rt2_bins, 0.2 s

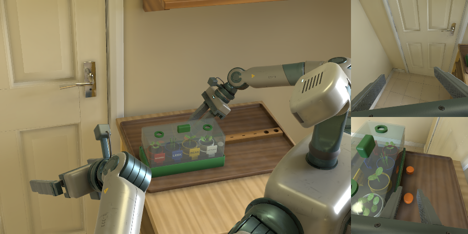R 669 -417 61, 40 55 -74, 80 -60 -1, 39. L 483 344 442, 82 -18 -54, -25 -97 -6, 128. Base. Camera -250 1006 1248, 47 -69 -56, -81 -59 5

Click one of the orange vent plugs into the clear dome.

0 129 129 116 129 127 130 178 128 128 128 128 128 128 0 128 128 128
